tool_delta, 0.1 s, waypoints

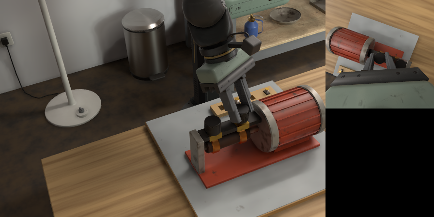R 108 564 628, 29 91 -28, -69 0 -72, 31. Camera 706, -6 65 75, 100 8 0

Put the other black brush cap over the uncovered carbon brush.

R499500502500500500494
